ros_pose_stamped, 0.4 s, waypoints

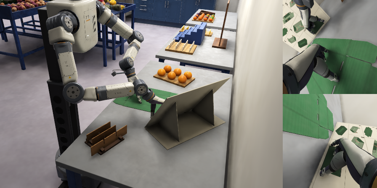R 604 -220 883, 30 -28 -91, 69 72 0, 73, tips 16 -14 122, 16 105 124, 6 44 75, -10 40 66, -22 39 60. L 411 -25 863, 10 10 -99, -71 71 0, 71, tips 15 12 123, 15 -104 124, 6 -44 74, -10 -40 66, -22 -39 60. Base. Camera 700 -1262 1624, -17 85 -50, 97 22 4
right_pose: {position: {x: 0.6036, y: -0.2201, z: 0.8827}, orientation: {x: 0.364, y: 0.908, z: -0.075, w: 0.194}}
right_gripper: {position: 0.0730}
right_thumb: {thumb_x: 0.0159, thumb_y: -0.0137, thumb_z: 0.1224}
right_index: {index_x: 0.0155, index_y: 0.1049, index_z: 0.1236}
right_middle: {middle_x: 0.0064, middle_y: 0.0439, middle_z: 0.0745}
right_ring: {ring_x: -0.0099, ring_y: 0.0402, ring_z: 0.0664}
right_little: {little_x: -0.0217, little_y: 0.0395, little_z: 0.0595}
left_pose: {position: {x: 0.4112, y: -0.0249, z: 0.8627}, orientation: {x: -0.380, y: 0.922, z: 0.026, w: 0.066}}
left_gripper: {position: 0.0711}
left_thumb: {thumb_x: 0.0147, thumb_y: 0.0124, thumb_z: 0.1228}
left_index: {index_x: 0.0153, index_y: -0.1036, index_z: 0.1243}
left_middle: {middle_x: 0.0064, middle_y: -0.0439, middle_z: 0.0745}
left_ring: {ring_x: -0.0100, ring_y: -0.0397, ring_z: 0.0664}
left_little: {little_x: -0.0216, little_y: -0.0387, little_z: 0.0596}
base: {forward: 0.0000, left: 0.0000, turn_left: 0.000}

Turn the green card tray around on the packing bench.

right_pose: {position: {x: 0.6162, y: -0.2309, z: 0.8800}, orientation: {x: 0.339, y: 0.917, z: -0.070, w: 0.196}}
right_gripper: {position: 0.0571}
right_thumb: {thumb_x: 0.0097, thumb_y: -0.0073, thumb_z: 0.1233}
right_index: {index_x: 0.0134, index_y: 0.0975, index_z: 0.1258}
right_middle: {middle_x: 0.0064, middle_y: 0.0439, middle_z: 0.0744}
right_ring: {ring_x: -0.0097, ring_y: 0.0405, ring_z: 0.0668}
right_little: {little_x: -0.0213, little_y: 0.0387, little_z: 0.0602}
left_pose: {position: {x: 0.4106, y: -0.0198, z: 0.8464}, orientation: {x: -0.382, y: 0.921, z: 0.026, w: 0.065}}
left_gripper: {position: 0.0562}
left_thumb: {thumb_x: 0.0198, thumb_y: 0.0019, thumb_z: 0.1258}
left_index: {index_x: 0.0172, index_y: -0.0981, index_z: 0.1262}
left_middle: {middle_x: 0.0064, middle_y: -0.0439, middle_z: 0.0744}
left_ring: {ring_x: -0.0105, ring_y: -0.0395, ring_z: 0.0668}
left_little: {little_x: -0.0205, little_y: -0.0384, little_z: 0.0599}
